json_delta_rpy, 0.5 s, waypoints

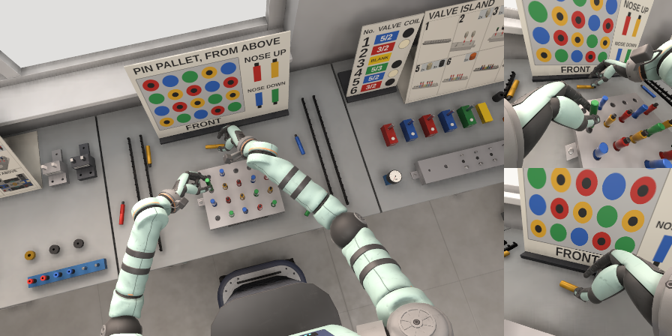R 612 27 40, 9 60 -80, 99 -16 0, 14, tips 13 21 104, 12 58 106, 5 37 62. L 482 89 82, -14 -78 -60, -97 0 23, 2, tips 14 -29 104, 13 -50 105, 6 -37 54. Base. Camera 240 21 1088, 25 -6 -97, -24 -97 0

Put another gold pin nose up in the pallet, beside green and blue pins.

{"right": {"position": {"x": -0.3, "y": -0.1, "z": -0.3}, "rotation": {"roll": 0.0, "pitch": -0.1, "yaw": 0.0}, "thumb": {"thumb_x": 0.1, "thumb_y": -0.1, "thumb_z": 0.0}, "index": {"index_x": -0.2, "index_y": -0.2, "index_z": -0.1}, "middle": {"middle_x": 0.0, "middle_y": 0.1, "middle_z": 0.2}}, "left": {"position": {"x": -0.7, "y": -1.7, "z": -4.9}, "rotation": {"roll": 0.0, "pitch": 0.0, "yaw": -0.5}, "grip": 0.00, "thumb": {"thumb_x": 0.9, "thumb_y": -6.0, "thumb_z": -1.5}, "index": {"index_x": 0.8, "index_y": 5.6, "index_z": -1.8}, "middle": {"middle_x": -0.1, "middle_y": 0.0, "middle_z": -0.1}}, "base": {"forward": 0.1, "left": 0.0, "turn_left": 0.0}}
